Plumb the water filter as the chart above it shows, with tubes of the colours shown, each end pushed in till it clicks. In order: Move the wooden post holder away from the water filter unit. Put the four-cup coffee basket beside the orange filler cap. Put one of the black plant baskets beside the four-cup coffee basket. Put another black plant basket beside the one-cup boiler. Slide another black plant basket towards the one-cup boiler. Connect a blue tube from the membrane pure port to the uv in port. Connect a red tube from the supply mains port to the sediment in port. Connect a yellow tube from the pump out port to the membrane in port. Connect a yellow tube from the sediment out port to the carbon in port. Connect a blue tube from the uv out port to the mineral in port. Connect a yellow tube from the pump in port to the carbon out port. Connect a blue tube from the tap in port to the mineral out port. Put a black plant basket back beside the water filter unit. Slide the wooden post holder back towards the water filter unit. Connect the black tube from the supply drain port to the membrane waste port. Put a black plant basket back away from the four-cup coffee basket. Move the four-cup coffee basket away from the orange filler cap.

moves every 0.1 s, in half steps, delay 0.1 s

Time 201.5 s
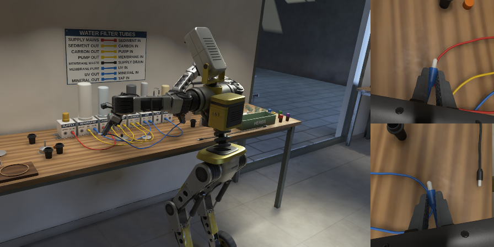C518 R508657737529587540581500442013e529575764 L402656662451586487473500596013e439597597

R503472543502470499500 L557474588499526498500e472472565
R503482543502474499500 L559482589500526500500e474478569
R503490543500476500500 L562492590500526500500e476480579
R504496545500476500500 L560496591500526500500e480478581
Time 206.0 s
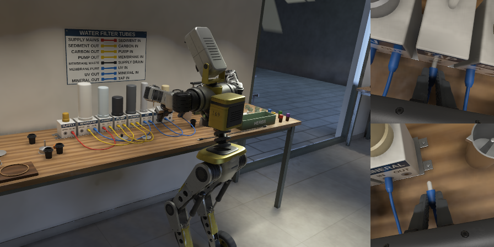C518 R503668799471587541581500559013e584591790 L467674785471587540581500559013e461606697

L478496515
L478496515
L477494516504498505500
L473494518507498505500
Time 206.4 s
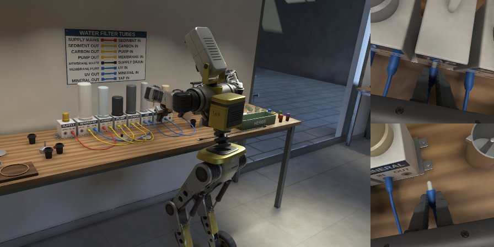C518 R503668799471587541581500559013e584591790 L467674786471587540581500559013e462607698

L469494522
L465494524
L463494525508496507500
L461494526
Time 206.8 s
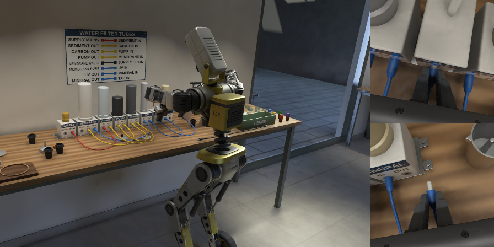C518 R503668799471586541581500559013e584591790 L466674787472587540581499559013e462607698

L460494524509496509500
L457492526
L497504504499500498500
hold
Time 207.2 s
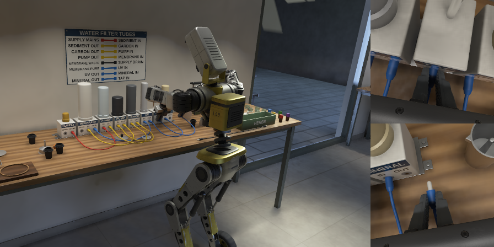C518 R503668799471586541581500559013e584591790 L466674787471587540581499559013e463607698

hold
L497504504
hold
hold
L500500500500500500500
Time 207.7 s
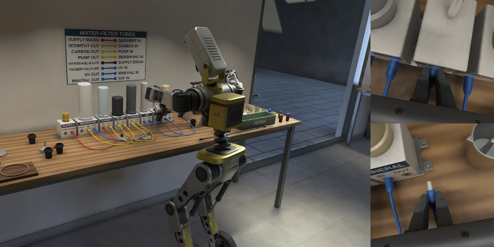C518 R503668799471587541581500559013e583591790 L466674787472587540581499559013e463607698

hold
hold
hold
L500500500500500500511
hold
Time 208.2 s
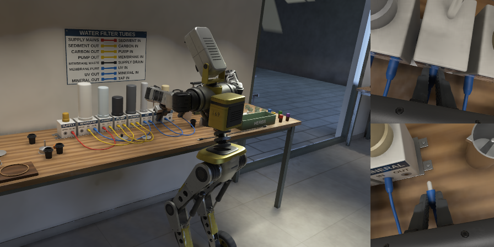C518 R503668800471587541581500559013e584591790 L466674787472587540581499559013e462607698

hold
hold
hold
L501494497
L505484493
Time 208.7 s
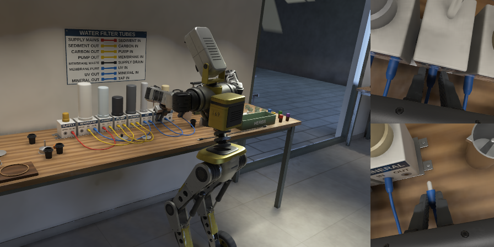C518 R503668800471587541581500559013e584591790 L466674787472587540581499559024e462607698

L511464486501500502500
L514448480
R491504495 L506446468498500501500
R479510490 L495454458
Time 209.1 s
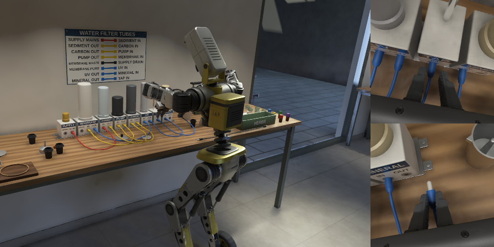C518 R503668799471587541581500559013e584591790 L468665783471587540581499559024e459602696

R461518484 L482464446
R446526482 L474472437
R452524493 L475480445
R468516507 L485490465
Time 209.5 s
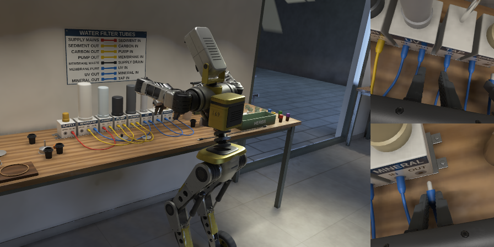C518 R494673796471587541581499559013e574593790 L464658771471587540581500559024e449594688

R485506510 L494496483
hold
R500500500
hold
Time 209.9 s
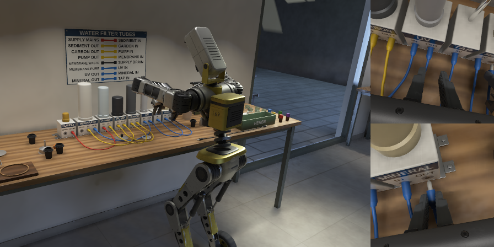C518 R491674798471587541581500559013e570594790 L463657768471587540581500559024e446593684

hold
R498500501
R497500504
R495500507
R493500508
R494500510
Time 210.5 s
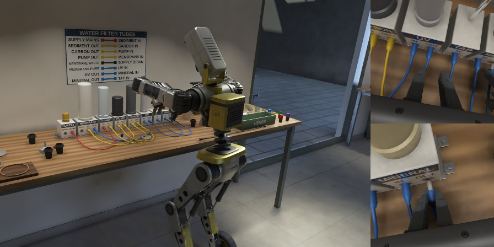C518 R490674798471587540581500559013e569594790 L463657768471587539581500559024e446593684

R495498509501502502500
R496498511
R494498514503500501500
R493498517
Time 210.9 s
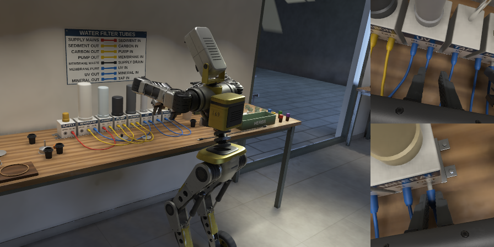C518 R489674800470587540581500559013e569594790 L463657768471587540581500559024e446593684

R492496520504502503500
R492496524
R493496521506502504500
R491496527
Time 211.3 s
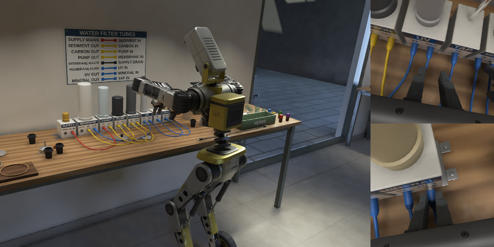C518 R488674801470587540581501559013e568594790 L463657768471587540581500559024e446593684

R488494530
R487494533506504504500
R485492538
R485492541510504506500
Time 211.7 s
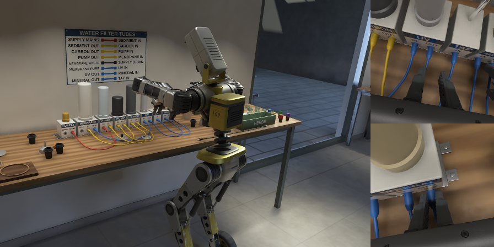C518 R488674801470587540581500559013e568595789 L463656768471587540581500559024e446593684

R484492544
R485490543
R483490546512504505500
R499504503500500500500
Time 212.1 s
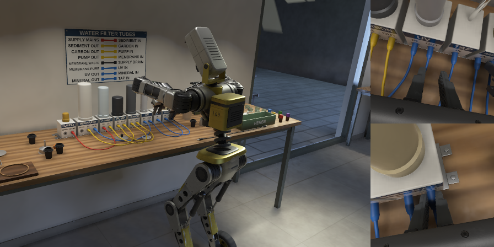C518 R487674802470587540581501559013e567595789 L463656767471587540581500559024e446593684

hold
hold
hold
hold
